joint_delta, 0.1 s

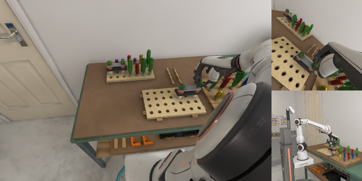R joints 50 -12 121 24 66 -97, 438 -232 158, 5 1 -100, 98 17 5, 17, tips 21 46 176, 34 84 178, 9 85 178, -15 61 80, -31 60 72. Torso joints 326. Base. Camera 17 148 629, 65 -6 -76, -10 -100 0

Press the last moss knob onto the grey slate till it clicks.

R499502499501498501485t503524492i498488496m499489495r500500500l501500500 B500500500
